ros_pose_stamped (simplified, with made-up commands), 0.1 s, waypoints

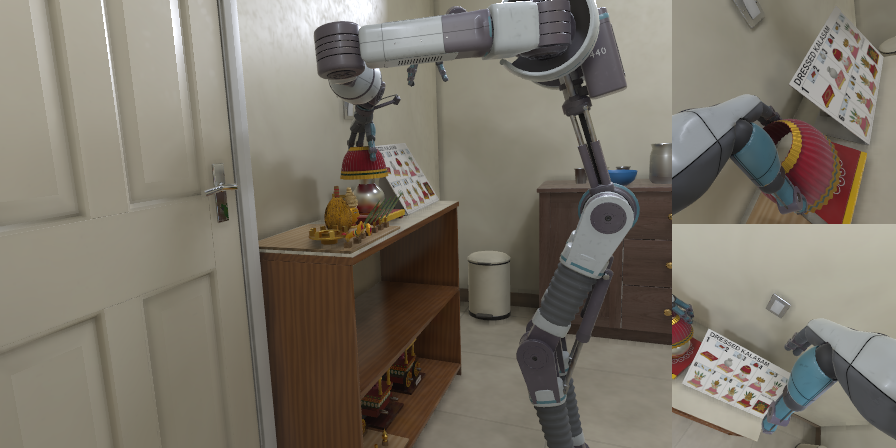R 549 -488 1334, 0 0 -100, 100 0 0, 119, tips 21 -14 152, 30 130 154, 6 130 155. L 659 -87 1055, 2 -2 -100, -76 65 -3, 119, tips 22 19 149, 30 -134 152, 6 -135 153. Base. Camera -133 1552 1119, 48 -86 -16, -87 -48 -6
right_pose: {position: {x: 0.5488, y: -0.4878, z: 1.3343}, orientation: {x: 0.707, y: 0.708, z: 0.000, w: 0.001}}
right_gripper: {position: 0.1190}
right_thumb: {thumb_x: 0.0213, thumb_y: -0.0136, thumb_z: 0.1519}
right_index: {index_x: 0.0299, index_y: 0.1296, index_z: 0.1536}
right_middle: {middle_x: 0.0058, middle_y: 0.1303, middle_z: 0.1545}
left_pose: {position: {x: 0.6589, y: -0.0875, z: 1.0550}, orientation: {x: -0.416, y: 0.909, z: -0.012, w: 0.008}}
left_gripper: {position: 0.1190}
left_thumb: {thumb_x: 0.0219, thumb_y: 0.0186, thumb_z: 0.1489}
left_index: {index_x: 0.0302, index_y: -0.1342, index_z: 0.1515}
left_middle: {middle_x: 0.0061, middle_y: -0.1347, middle_z: 0.1531}
base: {forward: 0.0000, left: 0.0000, turn_left: 0.000}

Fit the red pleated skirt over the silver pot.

right_pose: {position: {x: 0.5494, y: -0.4860, z: 1.3348}, orientation: {x: 0.707, y: 0.707, z: 0.000, w: 0.000}}
right_thumb: {thumb_x: 0.0212, thumb_y: -0.0135, thumb_z: 0.1519}
right_index: {index_x: 0.0300, index_y: 0.1295, index_z: 0.1536}
right_middle: {middle_x: 0.0057, middle_y: 0.1302, middle_z: 0.1545}
left_pose: {position: {x: 0.6556, y: -0.1014, z: 1.0050}, orientation: {x: -0.433, y: 0.901, z: -0.009, w: 0.005}}
left_thumb: {thumb_x: 0.0210, thumb_y: 0.0026, thumb_z: 0.1518}
left_index: {index_x: 0.0291, index_y: -0.1177, index_z: 0.1562}
left_middle: {middle_x: 0.0060, middle_y: -0.1243, middle_z: 0.1540}
base: {forward: -0.0003, left: -0.0005, turn_left: -0.001}
